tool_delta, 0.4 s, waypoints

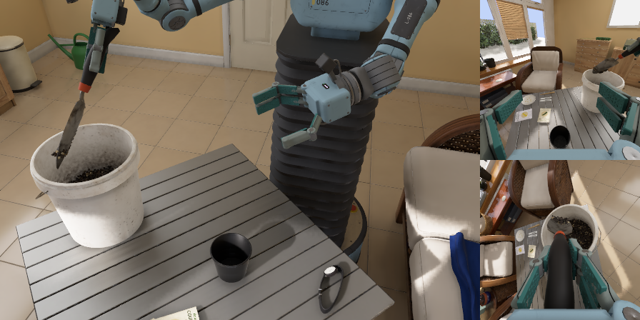R -332 379 811, -24 83 -50, -36 40 84, 30. L 47 391 583, -92 25 -32, -33 -1 94, 120. Camera 806, -1 63 77, 100 1 0

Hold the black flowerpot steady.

R451429443528504456472 L500500500500500500500
